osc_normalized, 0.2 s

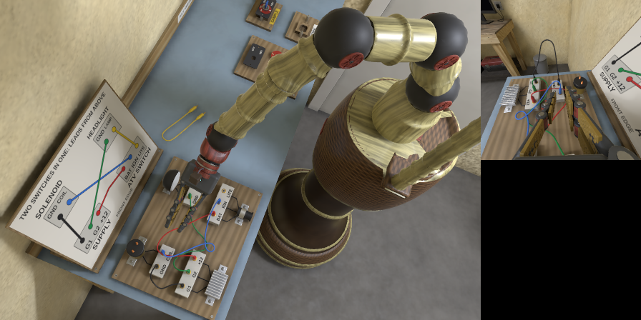R 489 540 1033, 6 80 -60, 100 -5 3, 21. Base. Camera 368 780 2127, 3 -41 -91, -90 -40 15

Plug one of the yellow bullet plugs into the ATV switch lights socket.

[-0.005, -0.157, 0.273, -0.182, 0.001, -0.007, 0.68, 0.000, 0.000, 0.000]
